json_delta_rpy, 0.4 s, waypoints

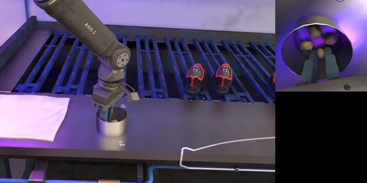R 414 -347 20, 5 9 -99, -89 45 0, 17. Camera -417 -396 567, 88 -5 -47, -2 -100 6

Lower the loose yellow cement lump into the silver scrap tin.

{"arm": {"position": {"x": 0.0, "y": 0.0, "z": -1.2}, "grip": 0.29}}
